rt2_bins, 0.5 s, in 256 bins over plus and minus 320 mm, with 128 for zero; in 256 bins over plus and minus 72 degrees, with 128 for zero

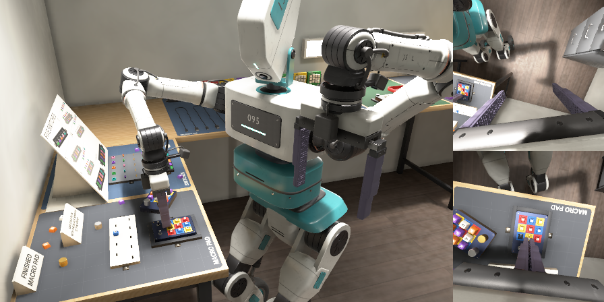R 417 -76 838, -3 9 -100, 41 91 7, 3. L 343 399 1126, 0 0 -100, 0 100 0, 128. Base. Camera 857 723 1492, -58 -69 -43, -76 65 -1

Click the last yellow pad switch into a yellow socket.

0 127 130 124 120 125 128 255 128 128 128 128 128 128 0 128 128 128
